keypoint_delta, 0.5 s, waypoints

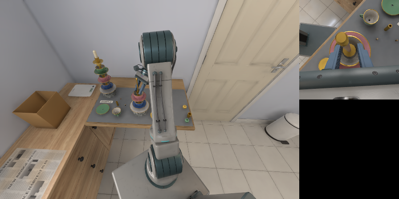R -77 503 538, -40 83 -38, -69 0 72, 33. Base. Head -31 48. Camera 1553, 0 74 67, 100 0 0

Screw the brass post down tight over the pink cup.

R457501521600500492568499425 B500500500 E501500
